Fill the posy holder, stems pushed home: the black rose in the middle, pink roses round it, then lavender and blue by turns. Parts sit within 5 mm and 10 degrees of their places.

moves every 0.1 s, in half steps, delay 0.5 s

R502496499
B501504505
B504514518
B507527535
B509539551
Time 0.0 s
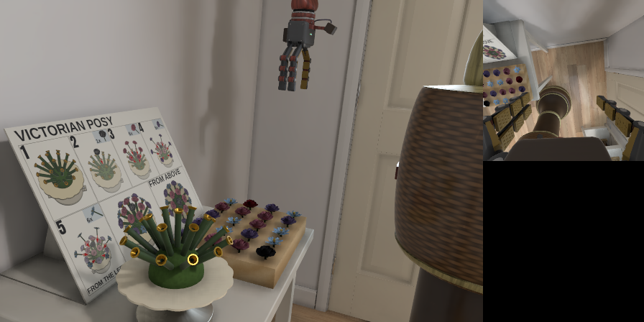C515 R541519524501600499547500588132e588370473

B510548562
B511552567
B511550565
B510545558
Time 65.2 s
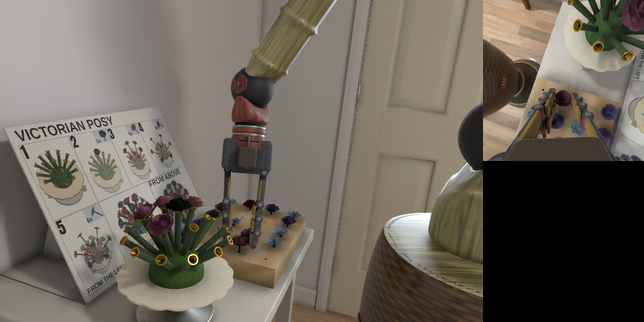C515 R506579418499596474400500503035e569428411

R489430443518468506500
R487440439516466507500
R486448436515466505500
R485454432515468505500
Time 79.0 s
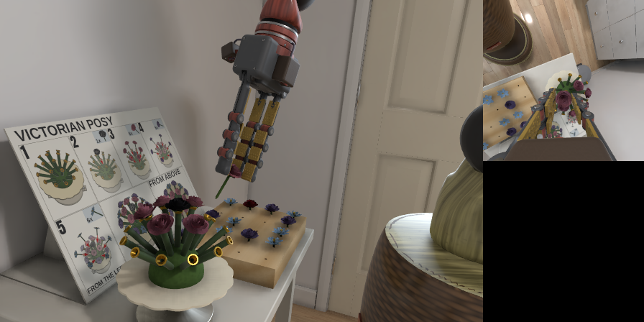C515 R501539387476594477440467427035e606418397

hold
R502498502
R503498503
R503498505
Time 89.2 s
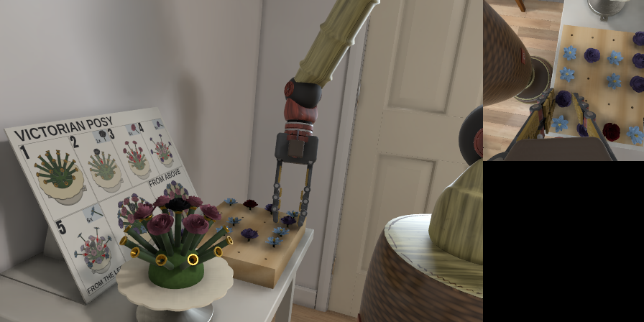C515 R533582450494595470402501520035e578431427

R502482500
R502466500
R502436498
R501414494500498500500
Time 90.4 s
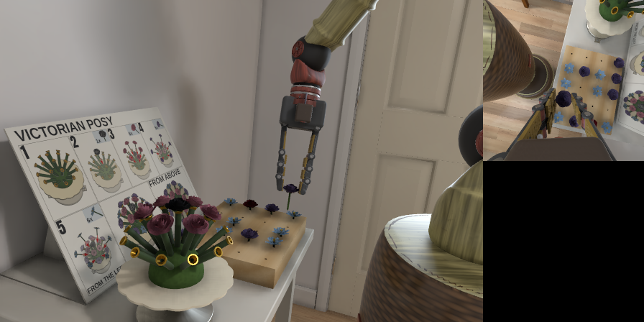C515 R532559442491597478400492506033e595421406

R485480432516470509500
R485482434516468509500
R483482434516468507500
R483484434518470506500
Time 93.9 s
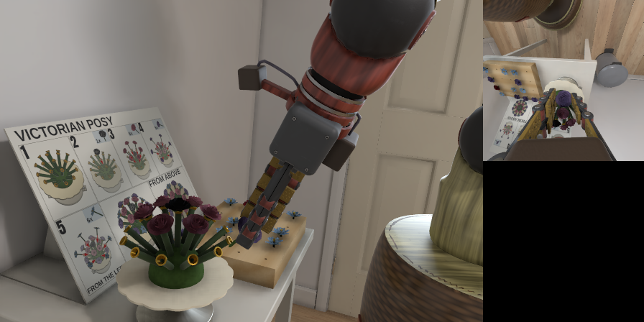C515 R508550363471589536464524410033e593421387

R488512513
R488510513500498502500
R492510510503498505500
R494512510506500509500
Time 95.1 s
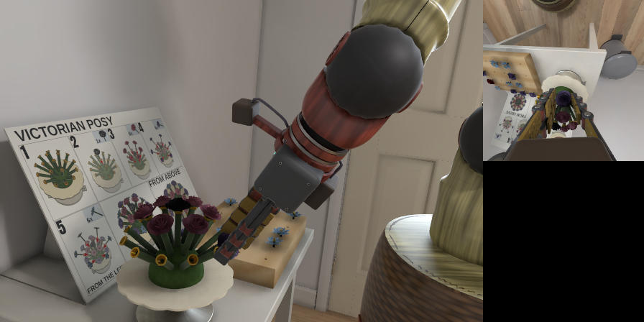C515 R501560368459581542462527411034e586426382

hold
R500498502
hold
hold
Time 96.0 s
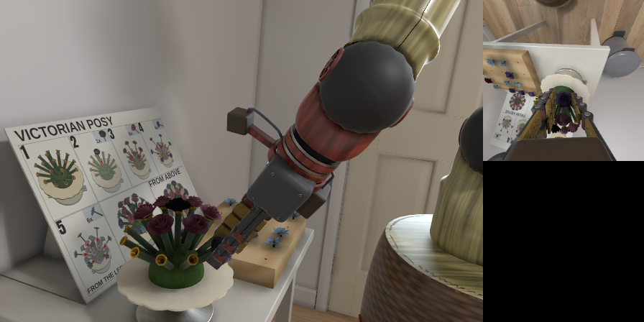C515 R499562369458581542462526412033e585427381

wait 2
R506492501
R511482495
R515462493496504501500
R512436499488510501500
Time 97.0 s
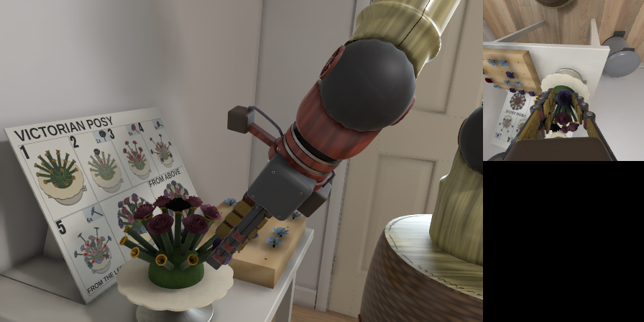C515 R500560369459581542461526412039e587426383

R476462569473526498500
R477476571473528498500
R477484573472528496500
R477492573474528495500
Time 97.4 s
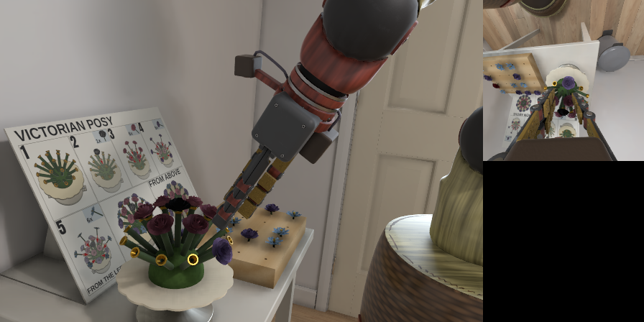C515 R501545373463587533449511415039e599420393

R477500571476528495500
R478510568476528493500
R478516568475528491500
R478524566477530491500
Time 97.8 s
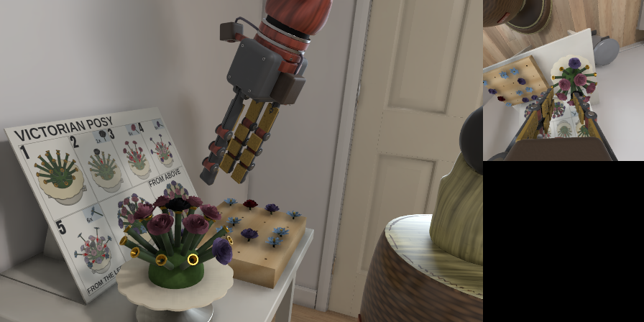C515 R496538387471593520433495426043e602418396

R481530564477530491500
R482538559477530491500
R482542557479528488500
R483550553479528486500
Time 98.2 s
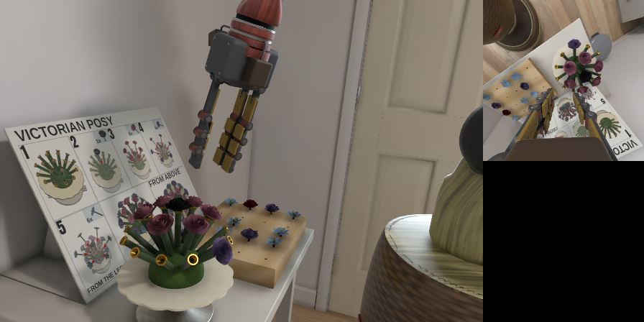C515 R490539402478597506419485443043e594418397

R484558549479530486500
R487566542480530486500
R489568535482528484500
R494568528482526485500
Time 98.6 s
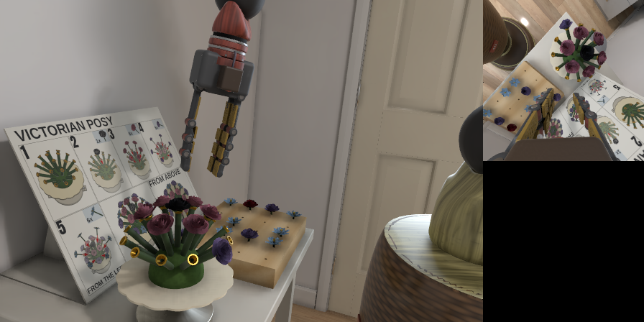C515 R486547414486599492408484465043e579421403

R496562519485522487500
R500544510492514492500
R501524506497508497500
R502508502
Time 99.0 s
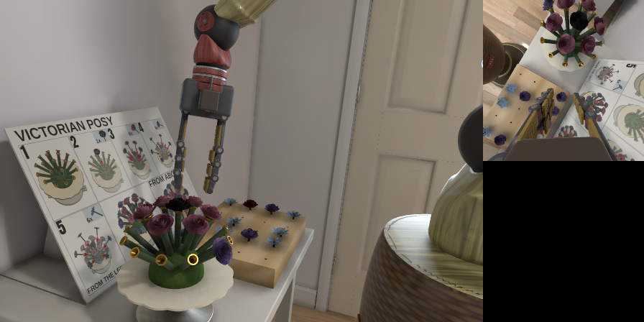C515 R482560424494597479401491488043e562429413

R500500500500500500500
R500498498500500500500
hold
hold
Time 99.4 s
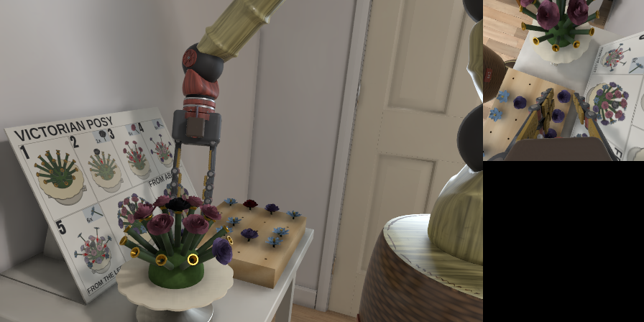C515 R481572428499595470400500502043e553435419

hold
hold
hold
hold
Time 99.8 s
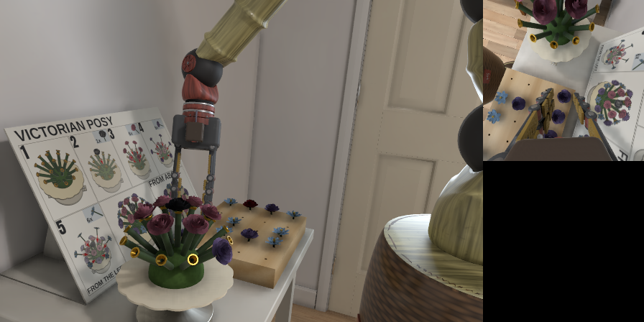C515 R481573428499595469400500503043e553435419

R502496498
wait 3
R500514502
R500528502
R502538502
R502534502
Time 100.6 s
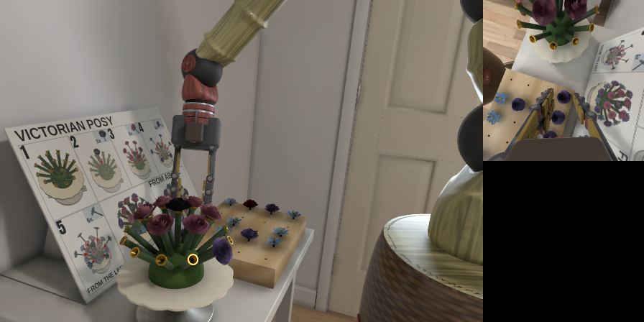C515 R481573428499595470400500503043e553435419

R502524500
R502510500
hold
R504498499
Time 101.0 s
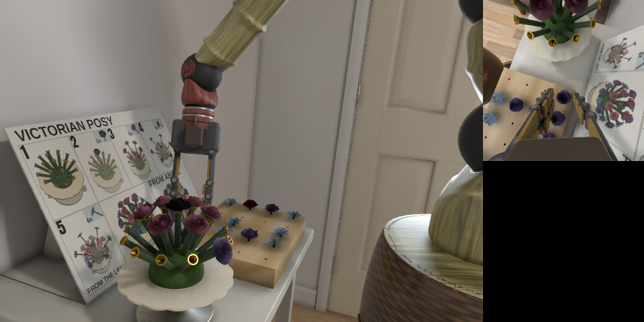C515 R481577428499595469400500503043e550438420

R502498500498500500490
hold
R502498500500500500500
R502496500
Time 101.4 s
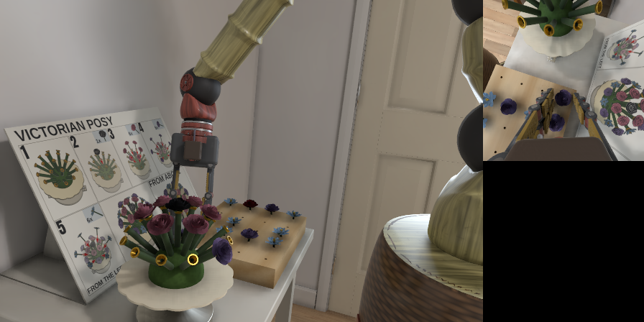C515 R481582428499595469400500503043e548440421

hold
hold
R502494500500500500496
R502482500
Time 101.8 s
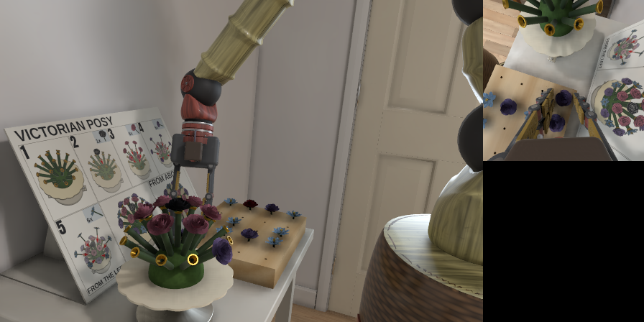C515 R481583428499595469400500503042e548440421

R502466500
R502436500
R502412498
R501396494506496499500
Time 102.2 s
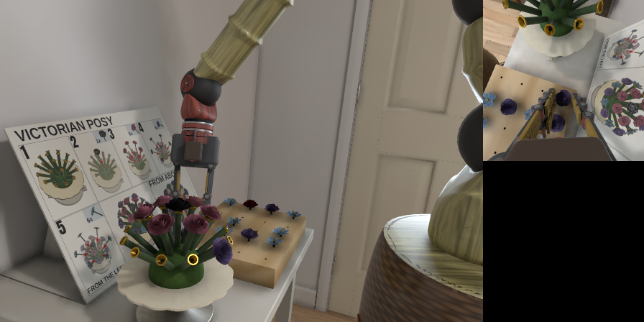C515 R481582428499595469400500503035e548440421

R501392487514494497500
R500392480518494496500
R500394471518494496500
R500398463518494496500
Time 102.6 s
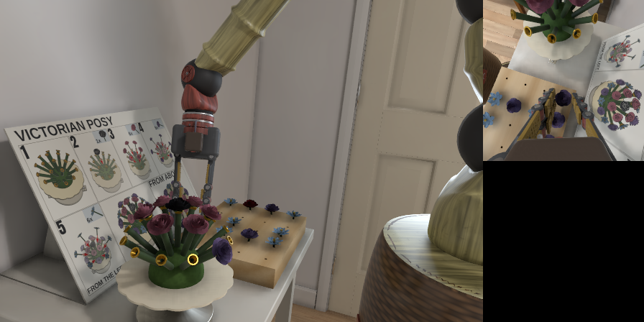C515 R481573428499595469400500503035e554434418

R498400455520494496500
R498404445520494496500
R498412437520494496500
R500424424520494496500
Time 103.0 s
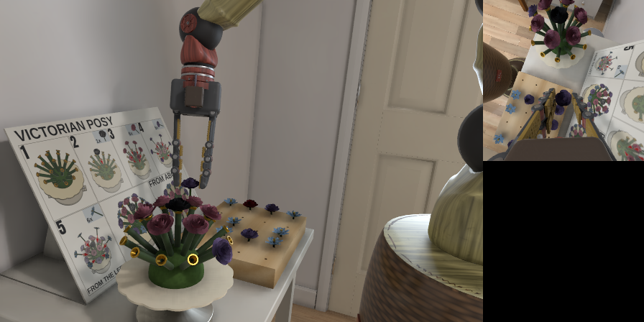C515 R481551425501598479400501499035e565425410

R500436416519494494500
R498452406517494494500
R496468400517494494500
R500488398517494494500
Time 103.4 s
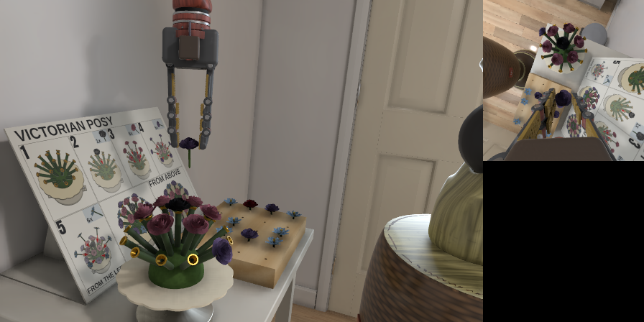C515 R480531414504600494400504495035e574420401

R500502398517494494500
R500520400517494494500
R499534404517494494500
R499550410515494495500
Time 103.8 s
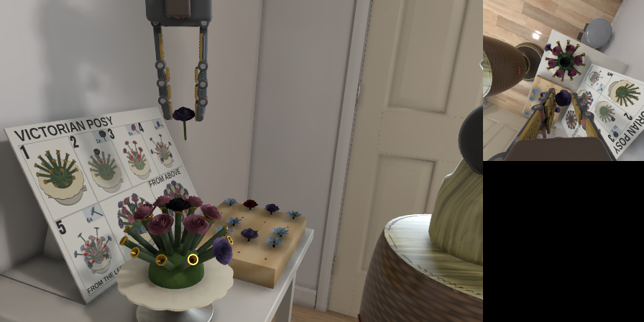C515 R479519396508599509401509492035e574419394

R500562418515494495500
R501574430515494495500
R501580440514494497500
R503580456512496497500
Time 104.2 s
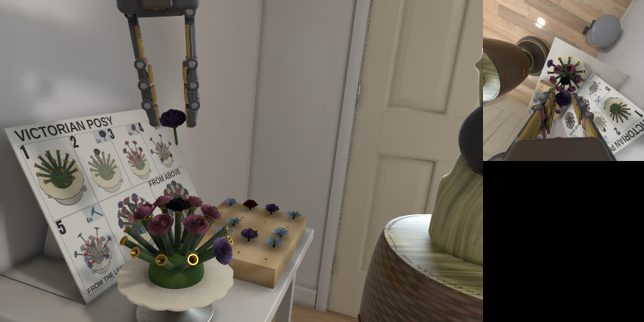C515 R478520376511597522402514489035e568421387

R503572469509496496500
R502552483505498497500
R501532494504498499500
R502512500
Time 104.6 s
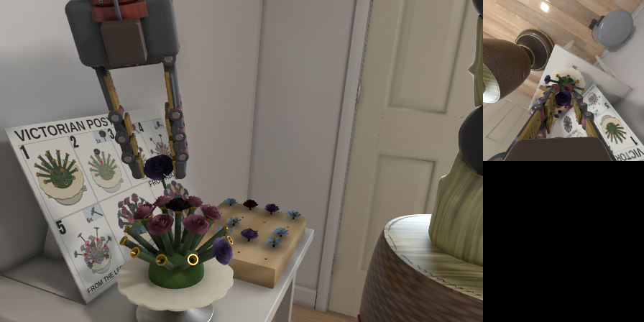C515 R477535357515592537403521487035e554431371

hold
hold
hold
hold
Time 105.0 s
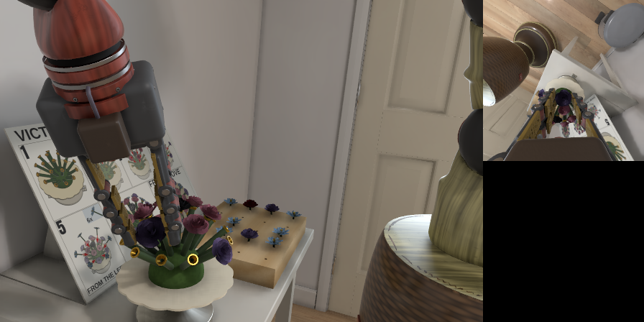C515 R477549350517589543404525486035e548437365

hold
hold
R503496503
hold
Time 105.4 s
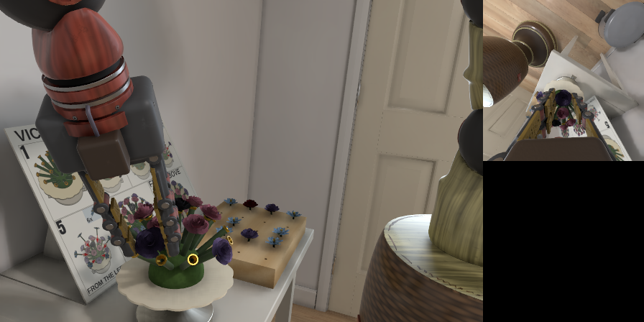C515 R477551350516588544404524486035e548438365

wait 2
R502502508496502501500
R503506514494502499500
R504510520494502499500
R502510520
R504510520
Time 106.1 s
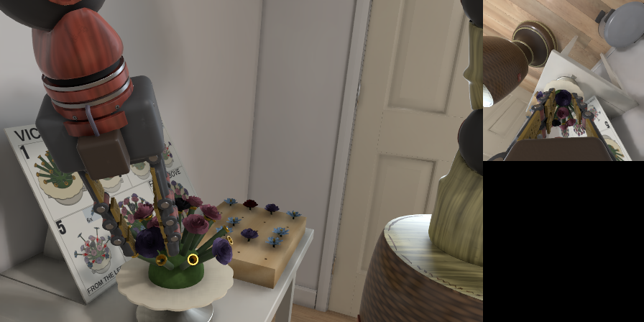C515 R477551350516589544404524486035e548438365

R504510518
R503512516506500501500
R503512514510500500500
R505518513514500499500
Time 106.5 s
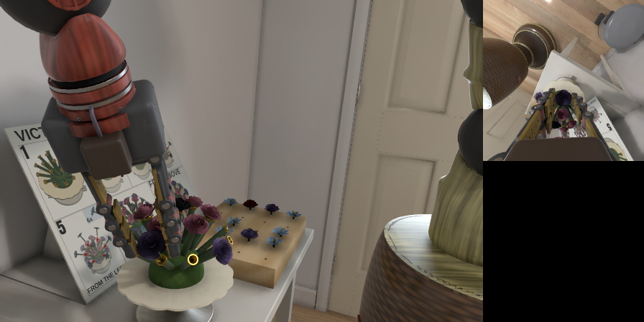C515 R477552353517590540404524486035e548437367

R504520520514500499500
R505520521510500498500
R505514521504500499500
R506508517
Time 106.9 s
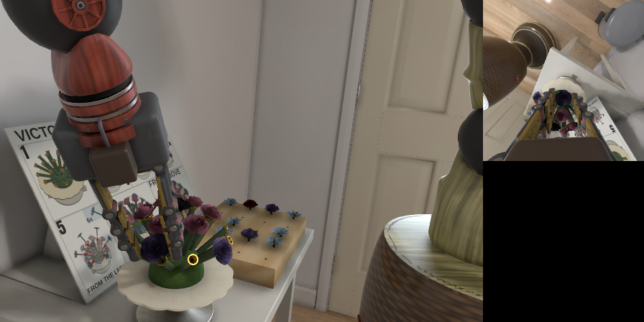C515 R478556356517589543404524487035e546439367

R505504513
hold
R504500509502500500500
hold
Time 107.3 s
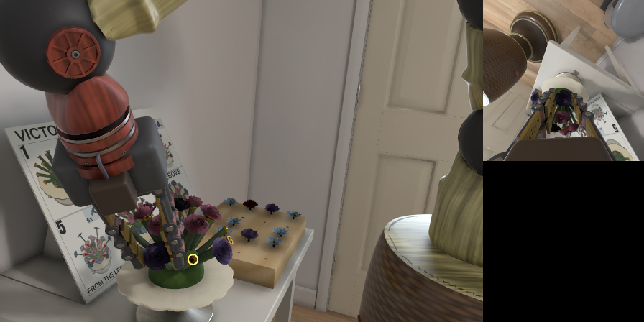C515 R478560359518585550404527489035e544442365

hold
R502496502500500500500
hold
hold
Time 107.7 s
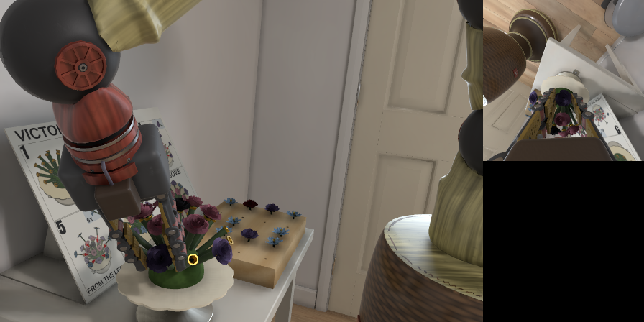C515 R478561361518585550404526489035e544441365

hold
R502496502
hold
hold
hold
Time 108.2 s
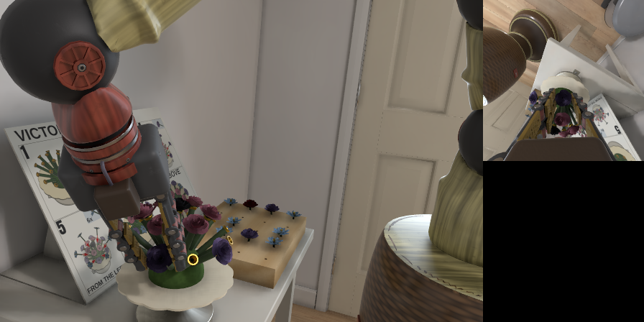C515 R478561360518585549404526489035e544442365

R502496502500500500510
R502496502500500500505
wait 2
R502494500
R499486496
R499470496
R500442500495504505500
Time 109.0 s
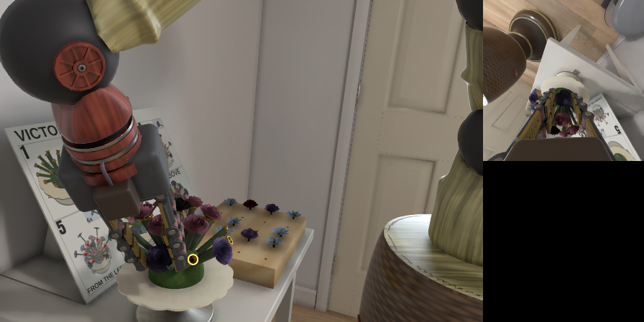C515 R478561361518585550404527489038e544442365

R501418512490508508500
R503410540484510512500
R507422570482512512500
R509440588480514513503
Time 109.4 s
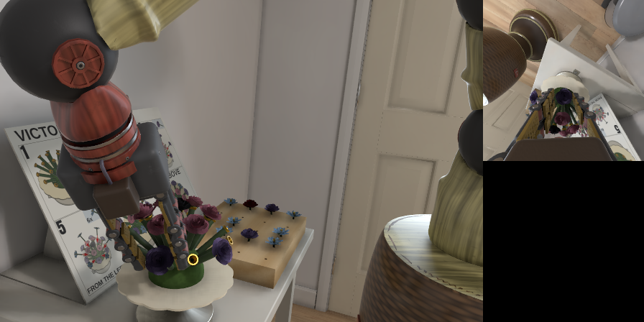C515 R478560360518585550404527489040e544441365

R509456596480514513503
R510472602480514513503
R511482604478516513500
R513494606478516513500
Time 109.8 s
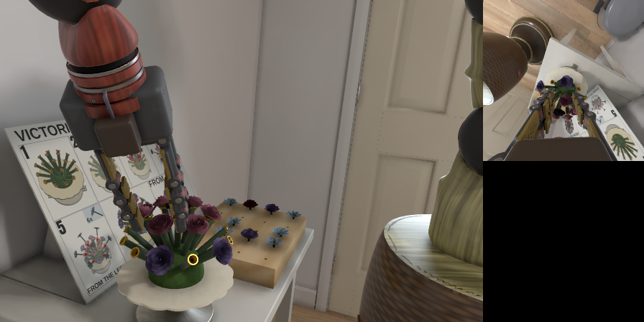C515 R478544365514590541402519493040e555430376

R513504606478516513500
R513514606478516511500
R513522604478516511500
R512534600477516509500
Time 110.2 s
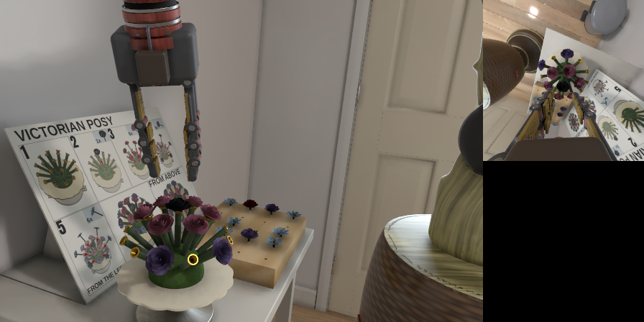C515 R480536386509596526400509501040e568423390

R511544596477516509500
R512554590477516509500
R512564583477516507500
R512576571479516505500
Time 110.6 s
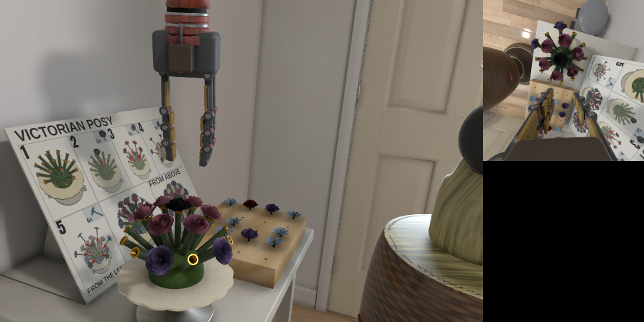C515 R482538408502600507401501513043e575421399

R507580560481514506500
R508580545483512506500
R507572531484510503500
R503552516490506502500
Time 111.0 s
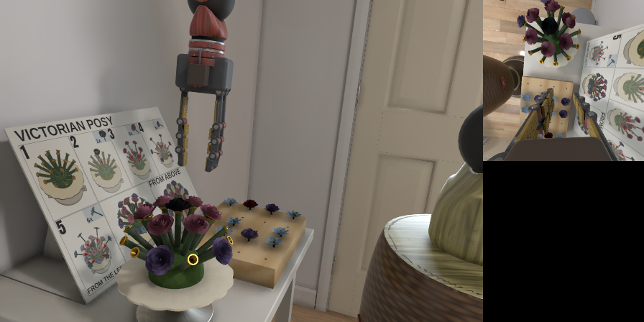C515 R484549427495599489403498525043e571424409

R503530505497504503500
R502510500500502502500
hold
R502498498500500500500
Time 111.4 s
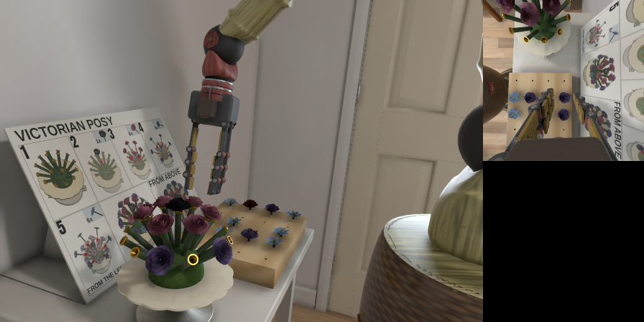C515 R486567439490596474406500534043e562431421

hold
hold
hold
hold
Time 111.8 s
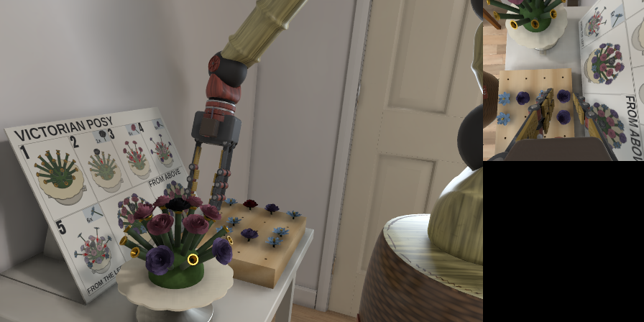C515 R486573441488595471407500537043e560433423

hold
hold
R502498498
hold
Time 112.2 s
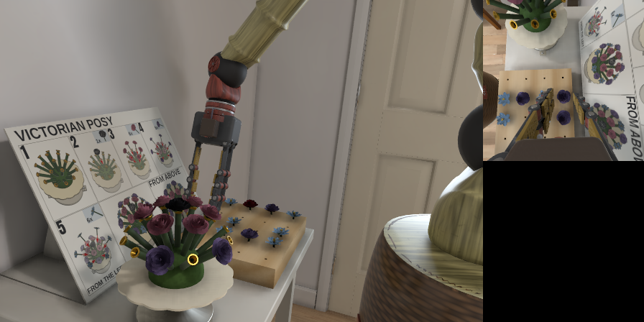C515 R486573441488595471407500537043e560434423

hold
R502498500
R502512498
R502528498
R502538500
R502536500
R502524500
R502512500
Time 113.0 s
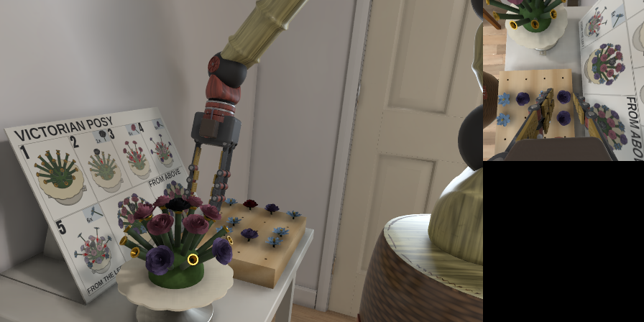C515 R486573440488595471407500537043e559434423

hold
R502498500
R502498500500500500489
hold
